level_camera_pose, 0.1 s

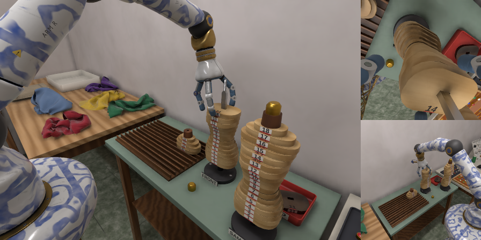R 102 263 622, 18 96 -20, 67 -27 -69, 96, tips 0 -56 146, 48 28 147, -48 28 147. Base. Camera 1275, -2 44 90, 100 4 0
R526566405518596480567473431096t500500500i500500500m500500500 B500500500

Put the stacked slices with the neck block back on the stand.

R517565415518597482576475440098t500499500i501500500m499501500
